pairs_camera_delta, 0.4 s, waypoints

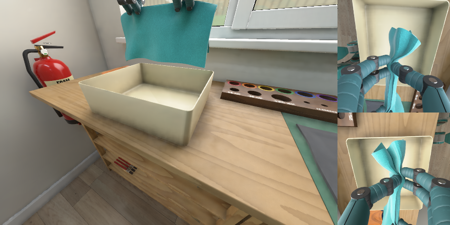R 36 -216 220, 0 81 58, -41 53 -74, 0, tips 0 4 141, 12 19 145, -12 21 146. L -76 -247 263, 0 82 57, 44 -52 74, 0, tips 0 4 141, 12 -13 145, -12 -12 145. Base. Head 25 35. Camera 211, 0 -82 -57

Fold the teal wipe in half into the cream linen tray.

R: position x=+0 y=+0 z=+0 rotation rx=+0.0 ry=+0.0 rz=-0.1 thumb thumb_x=+0 thumb_y=+20 thumb_z=-15 index index_x=+0 index_y=-20 index_z=-8 middle middle_x=+0 middle_y=-24 middle_z=-9 | L: position x=+0 y=+0 z=+0 rotation rx=+0.0 ry=-0.1 rz=+0.0 thumb thumb_x=+0 thumb_y=-21 thumb_z=-13 index index_x=+0 index_y=+23 index_z=-11 middle middle_x=+0 middle_y=+21 middle_z=-10 | base forward=+1 left=+21 turn_left=+0.0 | head pan=-0.2 tilt=+0.0
